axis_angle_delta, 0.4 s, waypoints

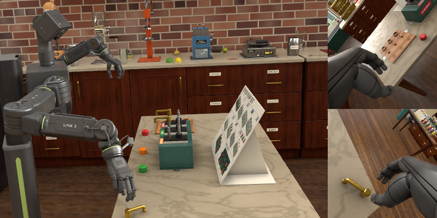R 224 -718 875, 0 1 -100, 22 -97 -1, 30, tips 13 18 104, 20 61 105, 5 61 106, -8 34 56, -18 33 50. L 391 332 1052, 1 0 -100, -85 52 0, 33, tips 12 -17 105, 20 -62 105, 5 -62 105, -8 -34 55, -18 -33 50. Base. Camera 19 -1919 1448, 26 93 -25, 96 -28 -5

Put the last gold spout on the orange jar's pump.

right position: -0.1 0.0 -5.4; rotation: -0.61 -0.37 0.70 0.6; thumb: 0.0 0.0 0.0; ring: 0.0 0.0 0.0; little: 0.0 0.0 0.0
left position: 0.0 0.0 0.0; gripper: 3.2; thumb: 0.0 0.0 0.0; ring: 0.0 0.0 -0.1; little: 0.1 0.0 -0.1
base: 0.0 0.0 0.0
